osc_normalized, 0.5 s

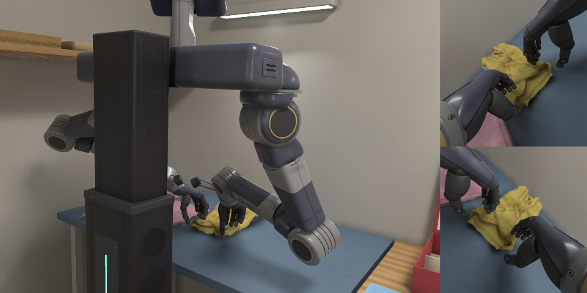R 337 85 37, 7 14 -99, 93 35 12, 50, tips 14 14 124, 22 79 125, 4 79 125, -13 79 122, -28 82 110. L 327 208 36, 9 -12 -99, -95 30 -12, 43, tips 15 -18 124, 21 -76 125, 4 -76 125, -12 -77 121, -27 -79 109. Base. Camera -599 -613 484, 78 61 -16, 62 -78 4

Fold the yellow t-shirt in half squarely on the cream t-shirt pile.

[0.004, 0.001, -0.006, -0.001, 0.000, -0.006, -0.14, 0.003, -0.017, 0.002, 0.000, 0.011, 0.000, 0.000, 0.011, 0.000, 0.000, 0.011, 0.000, 0.000, 0.011, 0.000, -0.005, 0.003, -0.002, 0.000, 0.000, 0.000, -0.13, -0.001, 0.021, 0.000, 0.000, -0.022, 0.000, 0.000, -0.020, 0.000, 0.000, -0.020, 0.000, -0.001, -0.023, 0.000, 0.000, 0.000, 0.000]
